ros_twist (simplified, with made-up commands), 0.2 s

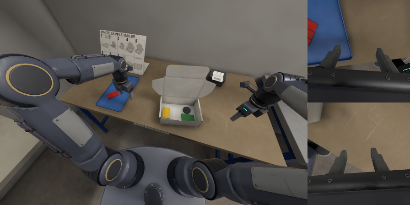R 327 -389 152, 0 0 -100, 50 -87 0, 50. L 440 219 112, 0 0 -100, -44 -90 0, 75. Base. Head 6 54. Camera 44 7 613, 58 6 -81, 10 -99 0

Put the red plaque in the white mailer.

right_twist: {linear: {x: 0.000, y: 0.000, z: 0.000}, angular: {x: 0.00, y: 0.00, z: 0.00}}
right_gripper: {position: 0.050}
left_twist: {linear: {x: 0.108, y: 0.254, z: -0.036}, angular: {x: -0.03, y: -0.02, z: -0.95}}
left_gripper: {position: 0.075}
cmd_vel: {linear: {x: 0.000, y: 0.000}, angular: {z: 0.00}}
head: {pan: 0.00, tilt: 0.00}
